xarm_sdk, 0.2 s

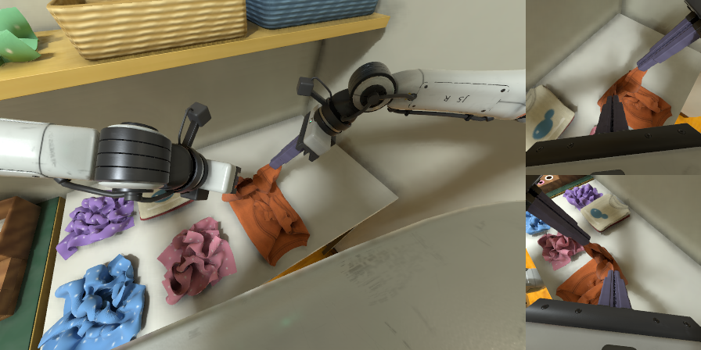R 427 -166 958, 28 48 -83, 79 -60 -8, 2. L 411 -41 959, 40 -38 -83, -60 -80 8, 2. Base. Head -20 52. Camera 140 -25 1311, 58 -21 -79, -34 -94 0
right.set_servo_cartesian([427.1, -166.4, 957.9, -174.6, -33.5, 49.7])
right.set_gripper_position(13)
left.set_servo_cartesian([410.7, -41.0, 958.8, 174.7, -33.3, -33.7])
left.set_gripper_position(13)
base.move(0.0, 0.0, 0.0)
head.move(-19.9, 52.1)

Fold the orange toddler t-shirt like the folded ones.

right.set_servo_cartesian([402.2, -170.5, 945.8, -172.1, -30.5, 49.0])
right.set_gripper_position(7)
left.set_servo_cartesian([385.0, -45.5, 947.1, 171.5, -30.8, -32.0])
left.set_gripper_position(3)
